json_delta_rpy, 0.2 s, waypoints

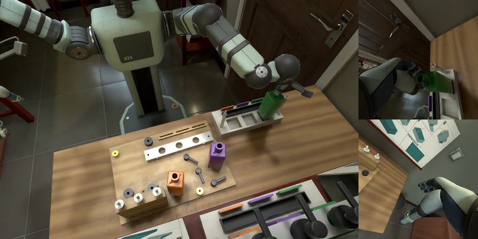R 476 -330 1138, 1 1 -100, 96 -29 0, 81, tips 13 -10 103, 18 89 104, 3 90 105, -11 90 102. L 490 451 970, 1 0 -100, 62 -78 0, 18, tips 13 -23 104, 20 -53 105, 5 -53 105, -9 -36 47. Base. Camera 852 -3 1536, -52 12 -84, 28 96 -3

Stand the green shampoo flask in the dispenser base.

{"right": {"position": {"x": -0.5, "y": 0.4, "z": 0.3}, "rotation": {"roll": 0.0, "pitch": -0.1, "yaw": 0.1}}, "left": {"position": {"x": 0.5, "y": -0.4, "z": -15.2}, "rotation": {"roll": -0.1, "pitch": 0.3, "yaw": -0.1}, "grip": 0.03, "thumb": {"thumb_x": 1.2, "thumb_y": -13.8, "thumb_z": -4.0}, "index": {"index_x": -1.3, "index_y": 8.8, "index_z": -2.9}, "middle": {"middle_x": -0.2, "middle_y": 5.8, "middle_z": -2.2}, "ring": {"ring_x": 0.0, "ring_y": 0.0, "ring_z": -0.1}}, "base": {"forward": 0.5, "left": -0.7, "turn_left": 0.0}}
